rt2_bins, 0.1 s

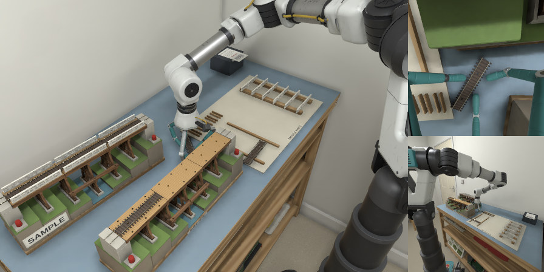R 472 -376 -17, 0 0 -100, 97 22 0, 48, tips 0 -30 168, 26 15 167, -26 15 168. Base. Camera 500 480 817, -7 -75 -66, -100 9 0

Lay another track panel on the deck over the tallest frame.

0 128 128 128 128 128 128 186 128 128 128 128 128 128 128 128 128 128 128 128
